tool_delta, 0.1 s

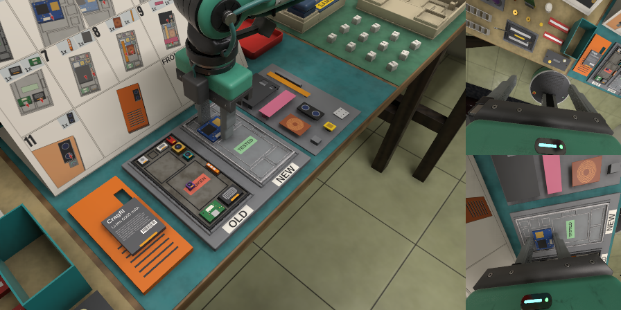R -25 438 435, 0 100 0, 73 0 -68, 41. L -195 233 47, 0 100 0, 49 0 87, 110. Camera 467, 1 77 64, 100 -1 0

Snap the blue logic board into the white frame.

R500500495500500500511 L500500500500500500500
